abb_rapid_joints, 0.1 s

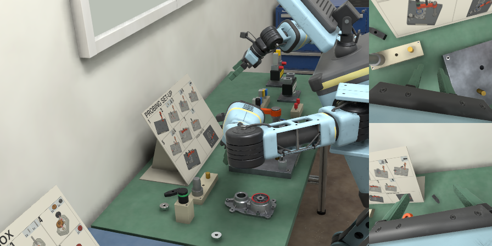R joints 123 67 -86 123 -117 68 54, 552 -288 251, 73 10 -68, 13 -99 0, 110. L joints 117 48 -100 129 -113 69 56, 447 141 90, 34 -20 -92, -50 -86 0, 36. Torso joints 431. Base. Camera 2 1559 902, 36 -84 -41, -93 -36 -8
T_ROB_R: MoveAbsJ [122.9,67.1,-85.8,123.4,-117.2,68.2,54.1], vmax, fine, tool0;
T_ROB_R: g_MoveTo 110.0;
T_ROB_L: MoveAbsJ [116.6,47.7,-99.9,129.3,-112.9,69.1,56.2], vmax, fine, tool0;
T_ROB_L: g_MoveTo 36.4;
Set_torso [431.4];
Set_base [0.0,0.0,0.0];

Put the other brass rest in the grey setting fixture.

T_ROB_R: MoveAbsJ [123.0,67.1,-85.8,123.4,-117.2,68.2,54.1], vmax, fine, tool0;
T_ROB_L: MoveAbsJ [115.4,55.3,-101.3,131.4,-121.2,60.5,52.5], vmax, fine, tool0;
